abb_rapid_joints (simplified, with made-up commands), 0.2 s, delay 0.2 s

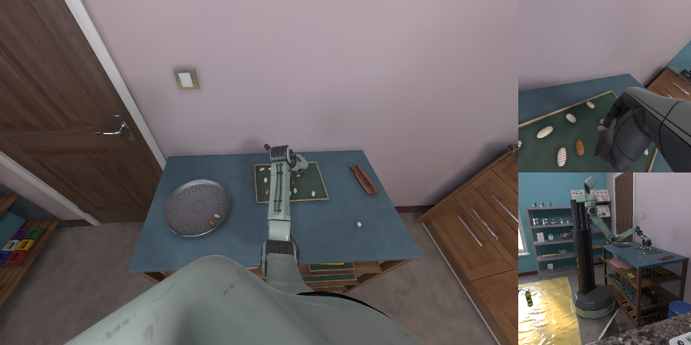R joints -51 28 86 -23 -85 52, 552 474 875, -2 15 -99, 100 -5 -2, 0, tips 22 41 128, 25 68 131, 8 52 82, -14 49 72. Torso joints 625. Base. Camera 75 63 1602, 37 53 -76, 82 -58 0
MoveAbsJ [-50.5,28.2,85.5,-23.5,-85.3,52.2], v10, fine, tool0;
g_MoveTo 0.2;
Set_thumb [22.5,41.1,128.5];
Set_index [24.6,68.4,130.9];
Set_middle [8.4,52.5,81.8];
Set_ring [-13.6,49.3,72.4];
Set_torso [625.5];
Set_base [0.0,0.0,0.0];

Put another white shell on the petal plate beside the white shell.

MoveAbsJ [-57.4,21.6,97.2,-20.1,-90.4,42.8], v300, fine, tool0;
g_MoveTo 0.4;
Set_thumb [23.3,44.4,127.5];
Set_index [25.4,64.5,128.7];
Set_middle [8.4,53.6,78.3];
Set_ring [-13.6,50.7,70.0];
